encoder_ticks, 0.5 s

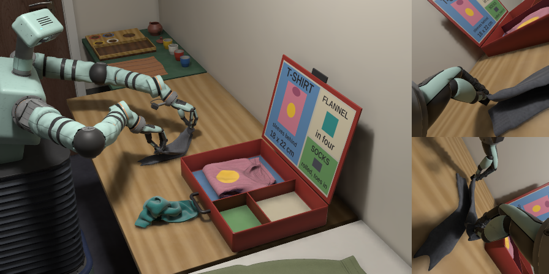R joints 68 93 -57 137 66 -83 93, 506 -298 841, 13 -21 -97, 99 7 12, 0, tips 13 39 101, 18 47 105, 7 47 105. L joints 98 7 -59 51 61 -56 54, 670 -192 842, 14 -21 -97, -83 51 -23, 0, tips 9 -35 104, 18 -39 104, 3 -43 106. Torso joints 124. Base. Camera 43 -1921 1882, 32 80 -51, 92 -38 -2
2826,3105,1404,3607,2801,1100,3101,0,13,39,101,18,47,105,7,47,105,3164,2126,1372,2625,2748,1406,2667,0,9,-35,104,18,-39,104,3,-43,106,124,0,0,2048

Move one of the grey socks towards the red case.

2803,3098,1403,3595,2821,1167,3095,0,18,65,84,16,23,92,4,34,98,3169,2112,1369,2596,2812,1324,2639,0,19,-73,79,15,-15,90,5,-28,97,123,0,0,2048
